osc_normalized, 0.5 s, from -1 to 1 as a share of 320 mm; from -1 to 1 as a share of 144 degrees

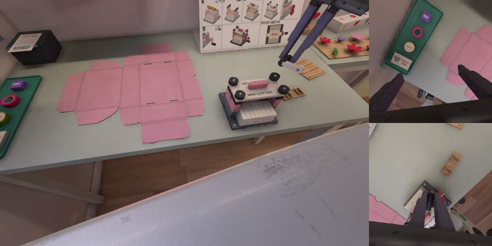R 389 -402 147, 1 9 -100, -93 -35 -4, 16. L 550 300 218, 0 0 -100, 50 -87 0, 128. Base. Head -19 57. Camera 136 -23 390, 51 -18 -84, -33 -94 0

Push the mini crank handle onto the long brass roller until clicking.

[-0.042, -0.160, -0.214, -0.028, 0.009, -0.193, 1.00, 0.000, 0.000, 0.000, 0.000, 0.000, 0.000, -1.00, 0.000, 0.000, 0.000, 0.000, 0.000]
